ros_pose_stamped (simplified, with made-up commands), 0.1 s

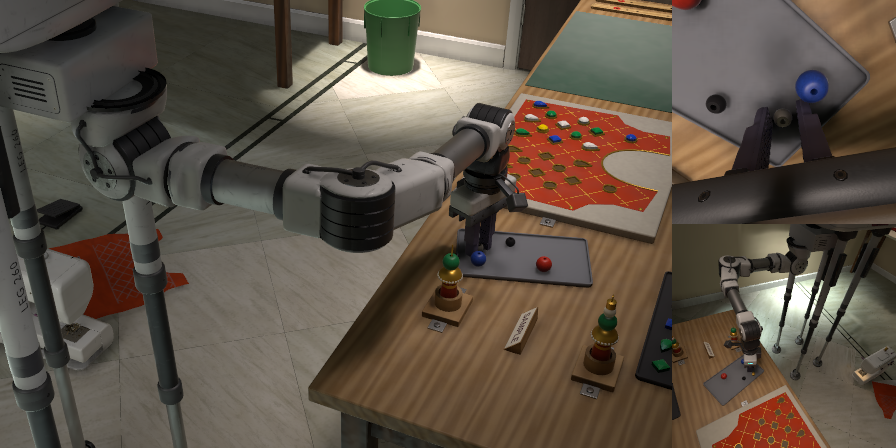R 671 336 16, 1 0 -100, -40 -92 0, 24. Camera 977 -890 907, -35 75 -56, 91 42 0
pose: {position: {x: 0.6708, y: 0.3364, z: 0.0160}, orientation: {x: -0.979, y: 0.204, z: -0.005, w: 0.001}}
gripper: {position: 0.0243}

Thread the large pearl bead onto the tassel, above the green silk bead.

pose: {position: {x: 0.6708, y: 0.3364, z: 0.0151}, orientation: {x: -0.979, y: 0.204, z: -0.005, w: 0.001}}
gripper: {position: 0.0113}
